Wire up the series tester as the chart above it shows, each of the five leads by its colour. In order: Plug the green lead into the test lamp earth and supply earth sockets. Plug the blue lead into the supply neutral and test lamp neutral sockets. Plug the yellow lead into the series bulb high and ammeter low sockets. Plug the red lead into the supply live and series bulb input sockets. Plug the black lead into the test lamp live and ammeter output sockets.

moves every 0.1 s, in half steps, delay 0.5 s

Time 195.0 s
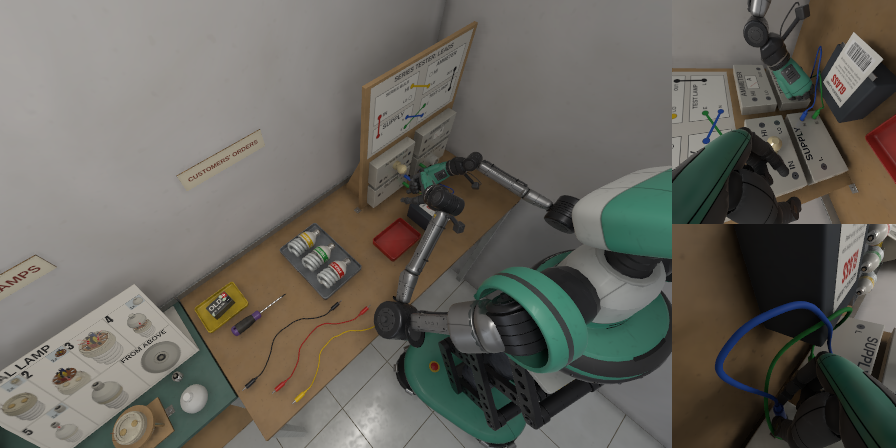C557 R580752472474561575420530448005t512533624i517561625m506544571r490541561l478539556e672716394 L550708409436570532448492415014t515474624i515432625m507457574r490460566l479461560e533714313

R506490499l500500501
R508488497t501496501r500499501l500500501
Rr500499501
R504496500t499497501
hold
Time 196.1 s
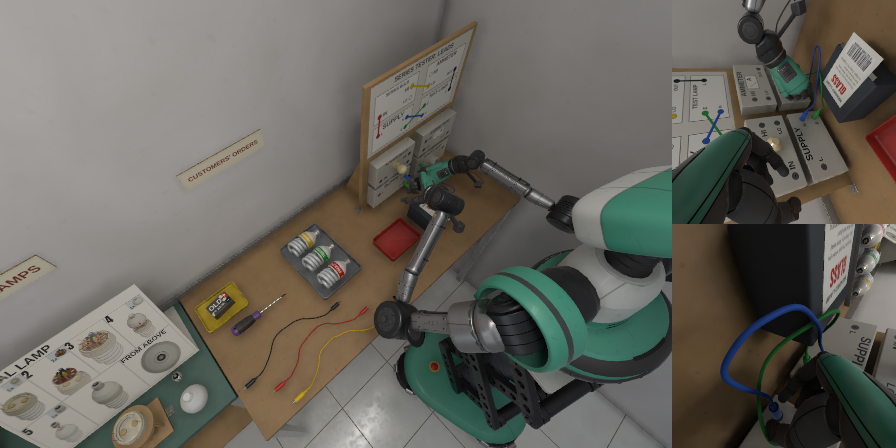C557 R581750471474561575420530448012t516527625i515565625m507543574r490540566l479539560e674716394 L550708409436570533447492415014t515474624i515432625m507457574r490460566l479461560e533714313

R515478485495492494500
R517480486494490497500t499500500
R519484490494492497500
R521486490496492496500t499499500
R517488492496494496500
hold
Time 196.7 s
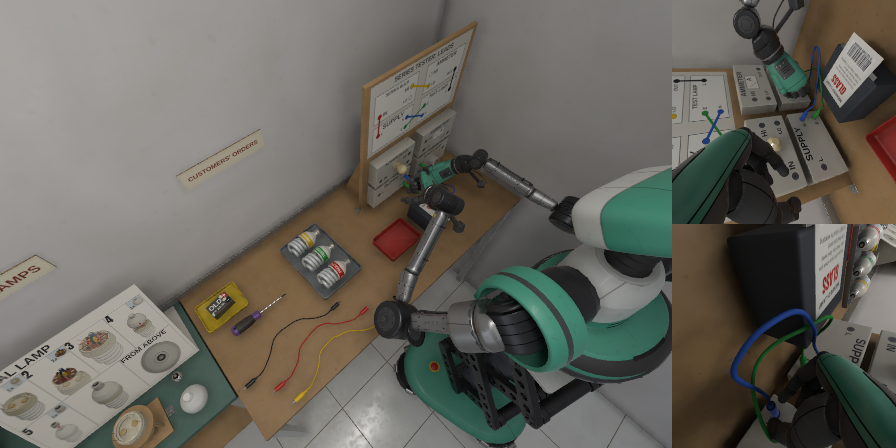C557 R584747468474563573421530446009t515530624i515564625m507543574r490540566l479539560e677716394 L550708410436570532447491415014t515474624i515432625m507457574r490460566l479461560e533714313

hold
Rt501500500
hold
R500500500
R505506506500498498500
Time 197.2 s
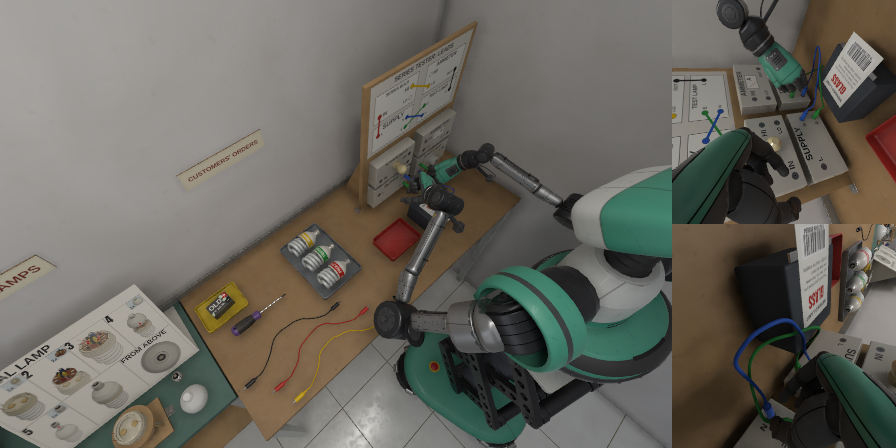C557 R588744466471566569426530440008t514530624i515564625m507543574r490540566l479539560e680715396 L550708410436570532447491415014t515474624i515432625m507457574r490460566l479461560e533714313

R509514511498496498500
R507522511498496498500
R503528506
R501530506
R503528510
R503518510
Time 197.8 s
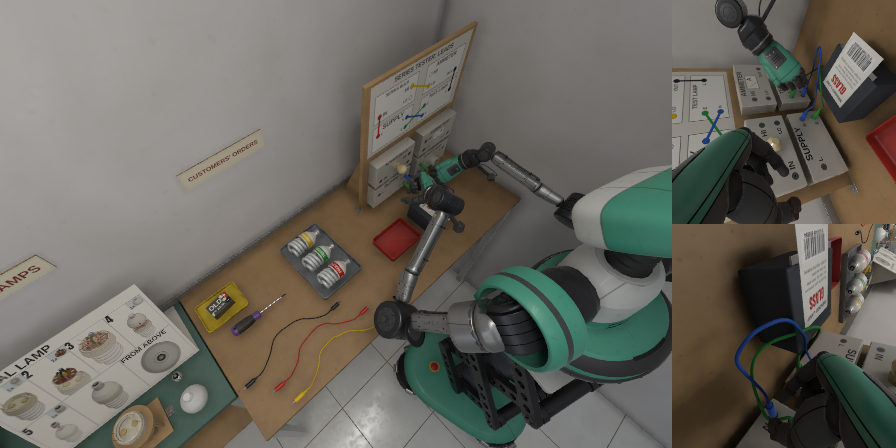C557 R589745467471567568427531439009t515530624i515564625m507543574r490540566l479539560e680715396 L550708409436570532447491415014t515474624i515432625m507457574r490460566l479461560e533714313

hold
R501504506
hold
R500502504
hold
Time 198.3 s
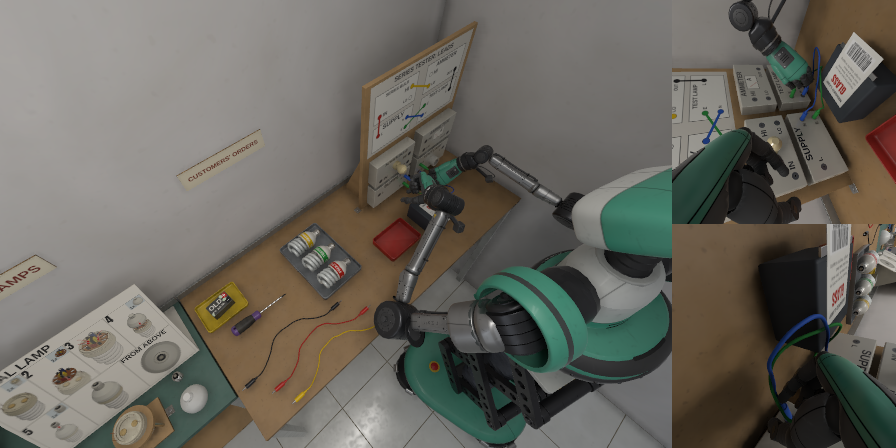C557 R589751469470568567428530438009t515530624i515564625m507543574r490540566l479539560e679715396 L550708409436570533448492415014t515474624i515432625m507457574r490460566l479461560e533714313

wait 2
R501504506
R499504508
R495502509
R491500509
R487498509
R485494511
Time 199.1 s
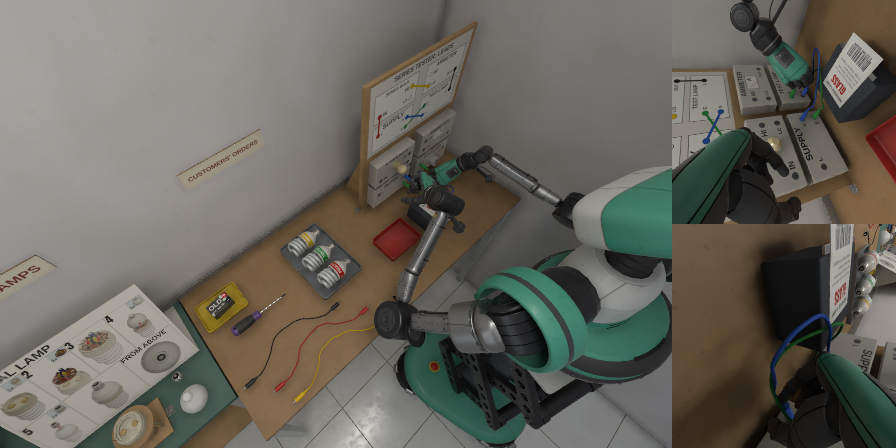C557 R589751469470568567428530438009t515530624i515564625m507543574r490540566l479539560e678715396 L550708409436570533448492415014t515474624i515432625m507457574r490460566l479461560e533714313

R483494516
R484492518i498503501
R484492518
R484490518i497506501
R483494516i497508502
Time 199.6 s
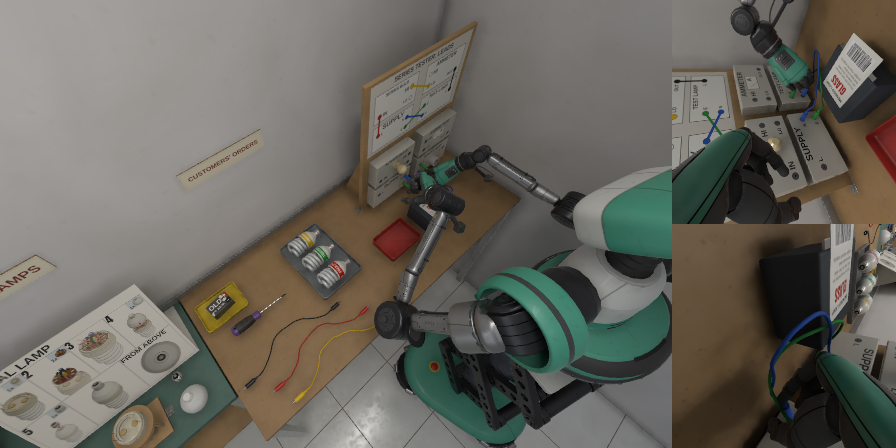C557 R588751470471568567428530437008t515530624i516561625m507543575r490540566l479539560e676714397 L550708409436570533447492415014t515474624i515432625m507457574r490460566l479461560e533714313

R483496516i496509502
R486498517i495511503
R490496519i495512503
R492494521i495514503
R490492521i495514503
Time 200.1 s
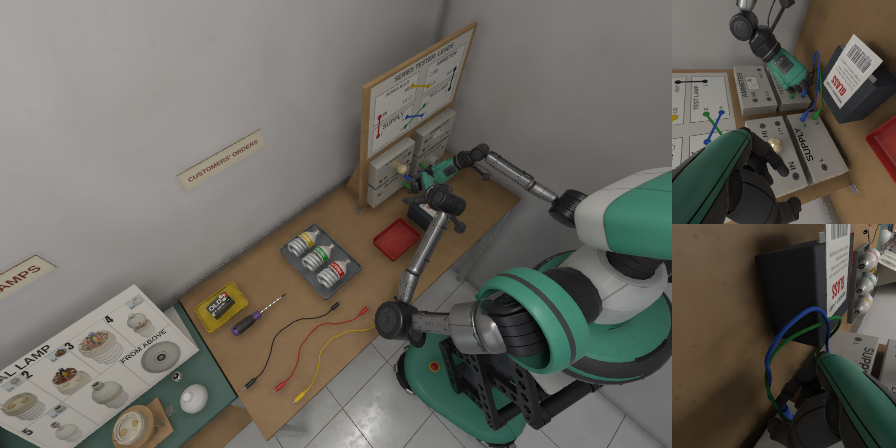C557 R587751470471569566429531437006t515530624i517558624m507543575r490540566l479539560e674713398 L551707409436570533447492415014t515474624i515432625m507457574r490460566l479461560e533714313

Ri494514503
R484492518i494515502
hold
hold
hold
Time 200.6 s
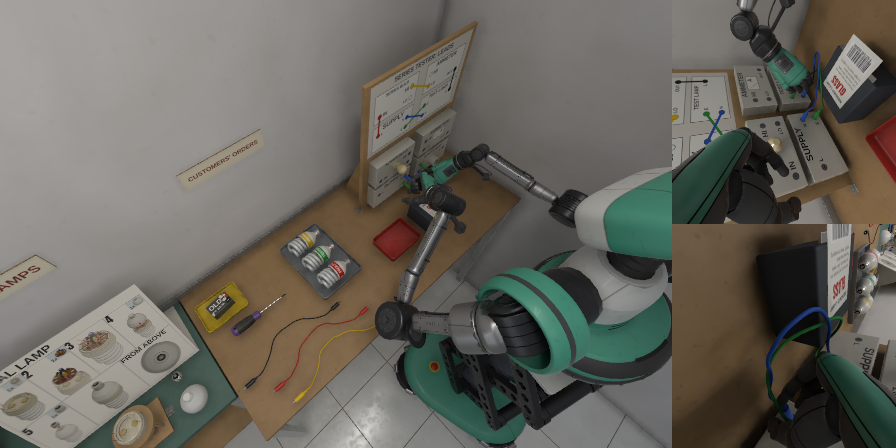C557 R587751470471569566429531437007t515530624i516560624m507544575r490540566l479539560e675713398 L551707409436570533447492415014t515474624i515432625m507457574r490460566l479461560e533714313

Ri495511502
hold
R491496509t500496500i495515501
R500498500i495516501
R503492494i495515500
R505484489
R509466485
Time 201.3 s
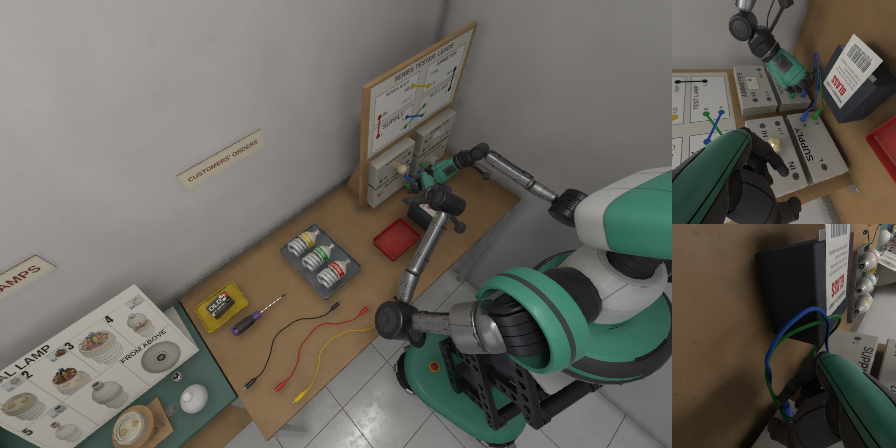C557 R587751471471569566429531437009t515530624i515564626m507544575r490540566l479539560e674712398 L551707409436570533447492415014t515474624i515432625m507457574r490460566l479461560e533714313

R516446476500502502500i499500500
R529428467498512504500i501490499
R540420456497526508500i502489499
R547420447495538511500i501492499
R547422443495546512500e545526466
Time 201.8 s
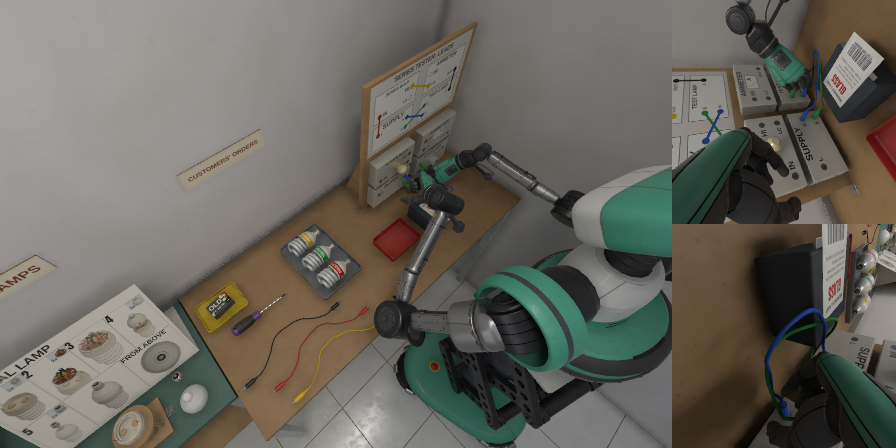C557 R588748469470568567428531438020t515526624i513579626m507544575r490540566l479539560e678714397 L550708410436570532448491415014t515474624i515432625m507457574r490460566l479461560e533714313

R547422443493548515500i500498500e533526465
R547424443493548515500e523522466
R549424445493548515500e516518472
R547426447495548512500
R540436454495542511500
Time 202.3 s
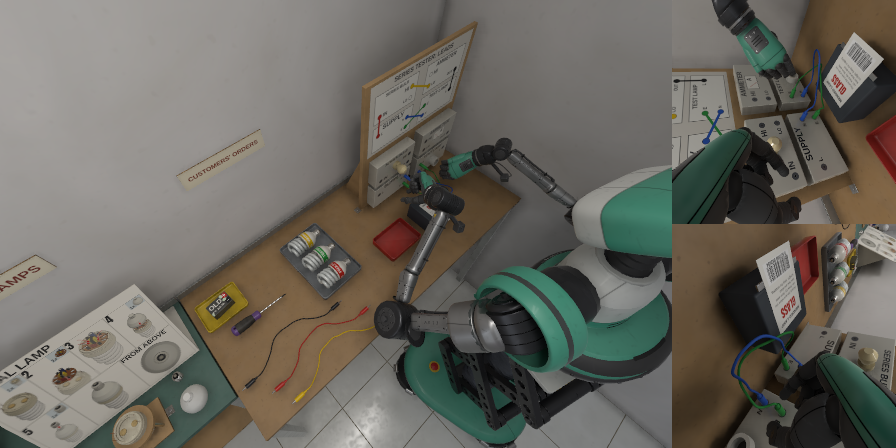C557 R598729458481568571414523455015t515526624i515568626m507543574r490540566l479539560e691718392 L550708410436570532447491415014t515474624i515432625m507457574r490460566l479461560e533714313

R529452467497532508500
R516472480496518504500
R507488491498508502500
hold
hold
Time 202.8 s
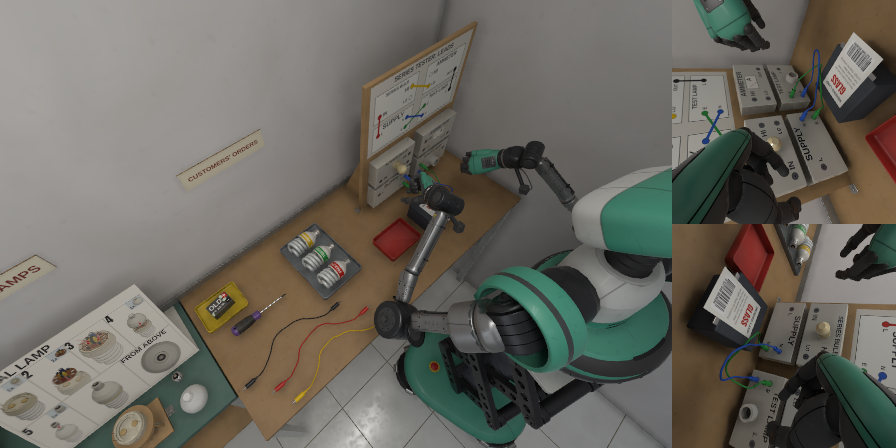C557 R611711444500570571401510491014t515526624i515567626m507543574r490540566l479539560e694722386 L550708409436570532448491415014t515474624i515432625m507457574r490460566l479461560e533714313

hold
B499501501
B496505505
B491512510
B485518515
B479524520
B475529525
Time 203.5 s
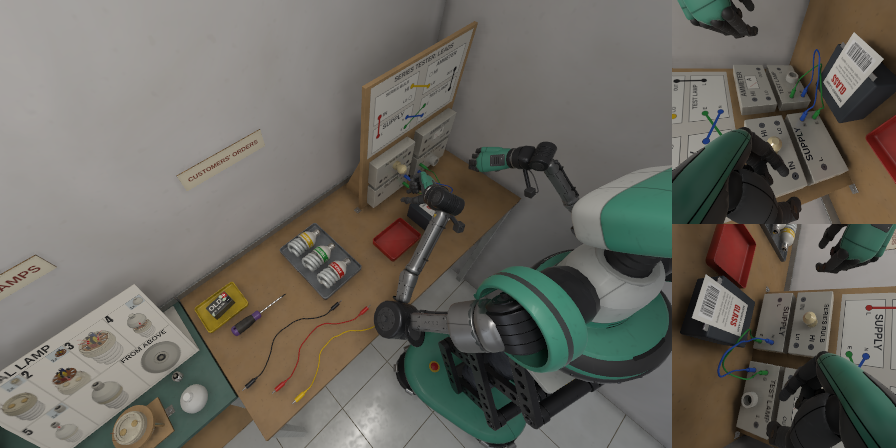C557 R613708442504571570400507499014t515526624i515567626m507543574r490540566l479539560e693723385 L550708410436570532447491415014t515474624i515432625m507457574r490460566l479461560e533714313

B471534529
B468537532
B466539534
B465541536
B464542537
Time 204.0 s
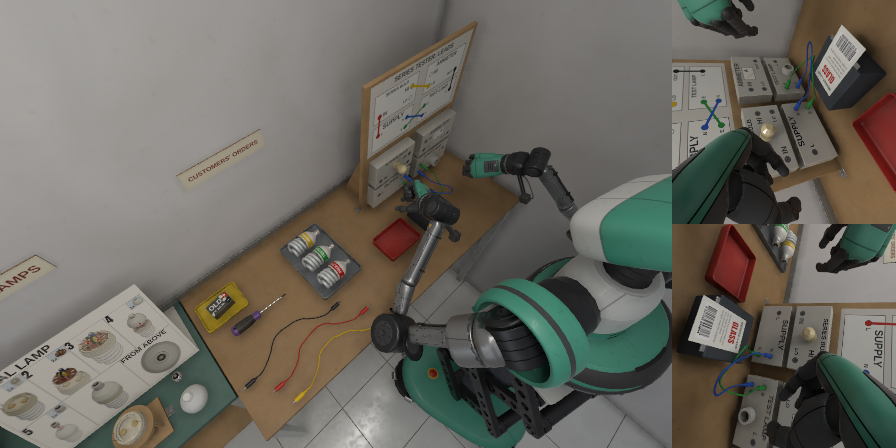C557 R603708432501571570400507494014t515526624i515567626m507543574r490540566l479539560e685723377 L542708396435570529452491413014t515474624i515432625m507457574r490460566l479461560e528714296

B463542537
B464540536
B466538534
B470535531
B473532527
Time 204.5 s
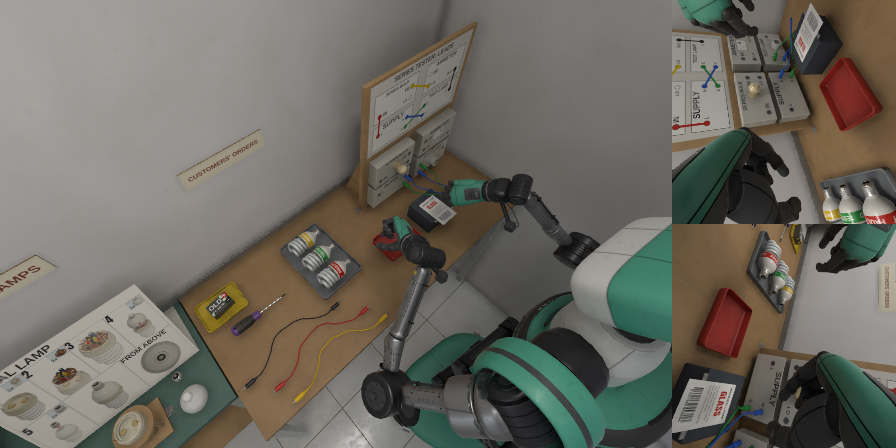C557 R580708403493571570402507483014t515526624i515567626m507543574r490540566l479539560e667723358 L523708361432570522462491408014t515474624i515432625m507457574r490460566l479461560e521714259

B477527523
B482521519
B487515514
B492509508
hold
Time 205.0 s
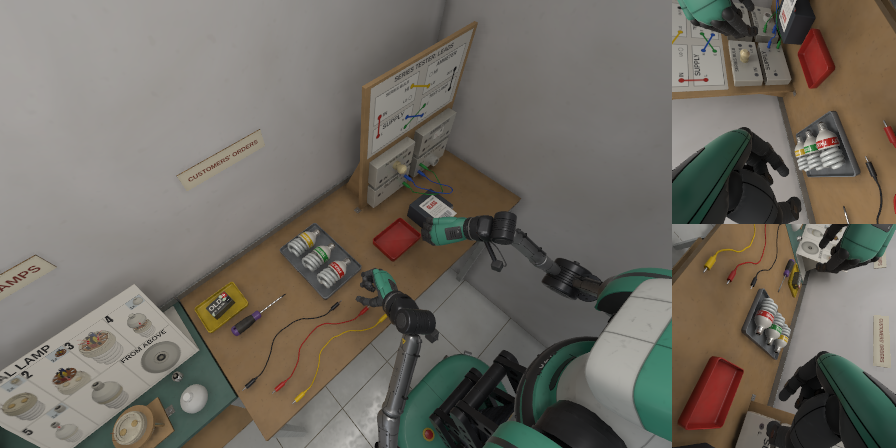C557 R561707372485571569405507471014t515526624i515567626m507543574r490540566l479539560e653723339 L509708324430570514473492404014t515474624i515432625m507457574r490460566l479461560e519714223

hold
hold
hold
hold
hold
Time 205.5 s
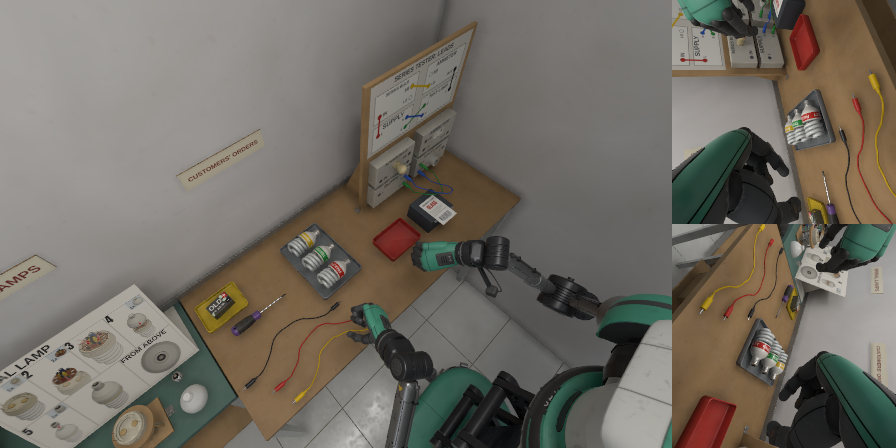C557 R553707358481571568406508466014t515526624i515567626m507543574r490540566l479539560e648723331 L504708307429570510478492403014t515474624i515432625m507457574r490460566l479461560e520714210

hold
hold
L487512491502492500500t500499500i500502500
L472530478504482502500t500497499i500504499
L448554459506466503500t501493498i501508498m500500498r500499498l500499498
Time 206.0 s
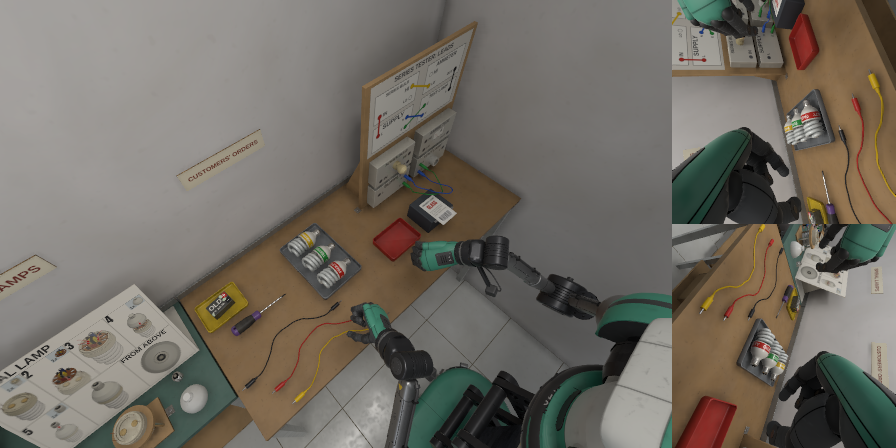C557 R553708358481571568406507466014t515526624i515567626m507543574r490540566l479539560e648723331 L504708307429570510478491403014t515474624i515432625m507457574r490460566l479461560e520714210

L431574444508452503500t500499500i500502500m499500500r500499500l500499500
L418586435510444503500t501496499i501504499m500500499r500500499l501500499
L416588433511442505500t501492499i501508498m500500497r500500497l501500497
L414590434511442507500t500503501i500497501m500500501r500500501l500500501
L414590434511442507500i499494502r500500502
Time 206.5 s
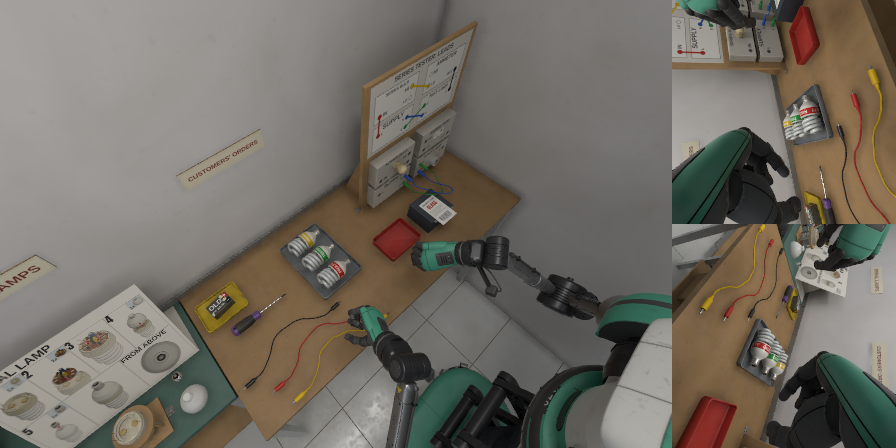C557 R553708358481571568406507466014t515526624i515567626m507543574r490540566l479539560e648723331 L501712305428569506486493401011t515472624i515435625m507457574r490460566l479461560e522716205

L418596437511442505500r500500502l500500502
L425596445511444505500
L444580459508454503500
L463554473506468503500
L483528488504484502500
